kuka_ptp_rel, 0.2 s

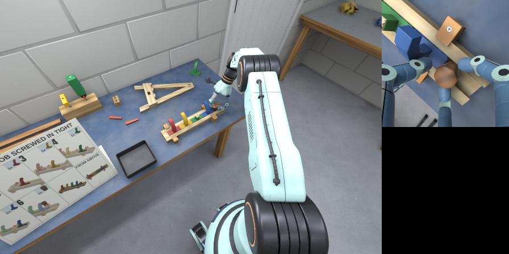R joints 34 65 54 23 73 38, 520 -273 52, -5 40 -91, 12 -91 -41, 39, tips 0 -28 146, 24 14 145, -25 13 146. Torso joints 280. Base. Camera 34 172 760, 49 -30 -82, -51 -86 0

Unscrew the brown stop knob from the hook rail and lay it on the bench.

PTP_REL {A1 1.57, A2 -6.12, A3 14.03, A4 8.71, A5 -13.82, A6 14.50}
GRIP(40.1)
